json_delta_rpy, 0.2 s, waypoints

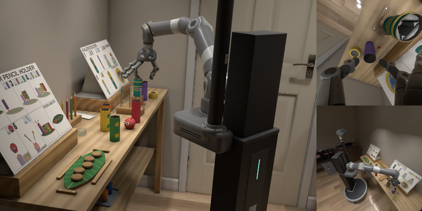R 794 -188 150, 17 -5 -98, 37 93 1, 55, tips 0 -41 176, 30 125 157, 0 38 178, -30 125 157. Base. Camera -850 1088 612, 73 -62 -29, -63 -77 4

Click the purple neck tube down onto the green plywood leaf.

{"arm": {"position": {"x": 3.8, "y": 1.6, "z": -16.5}, "rotation": {"roll": 0.0, "pitch": 0.0, "yaw": -2.8}, "grip": 0.37, "thumb": {"thumb_x": 0.0, "thumb_y": -0.2, "thumb_z": 0.2}, "index": {"index_x": 0.0, "index_y": 0.7, "index_z": -0.1}, "middle": {"middle_x": 0.0, "middle_y": 0.4, "middle_z": 0.1}, "ring": {"ring_x": 0.0, "ring_y": 0.7, "ring_z": -0.6}}, "base": {"forward": 0.1, "left": 0.0, "turn_left": 0.0}}
